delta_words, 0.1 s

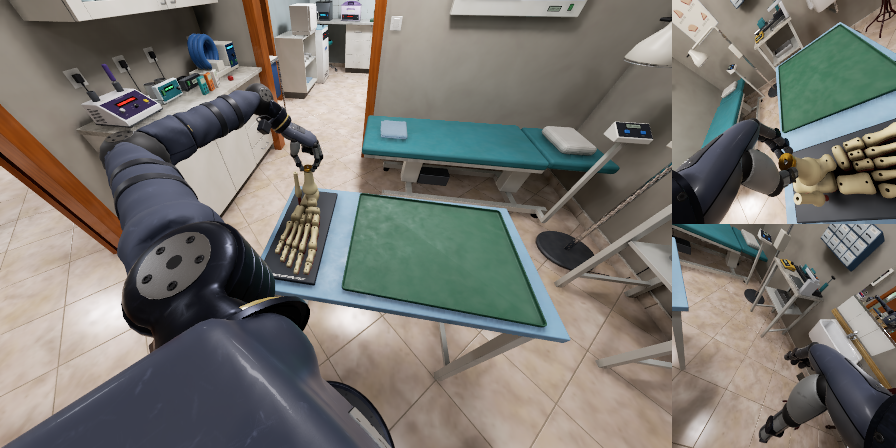R 570 306 -249, 0 100 0, 87 0 49, 96, tips 15 -12 123, 21 106 124, 4 106 125, -13 107 122, -28 104 102. L -91 404 616, 0 100 0, -100 0 -9, 19, tips 18 -30 124, 25 -63 125, 7 -65 125, -11 -43 56, -22 -42 51. Base. Head 51 48. Camera 591, 0 74 67, 100 0 0

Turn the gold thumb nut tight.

R right 0 tipaway 0t500500500 L up 2 cw 6 close 15t493468486i497516494m499515494r500500500l500500500 B500500500 E500500
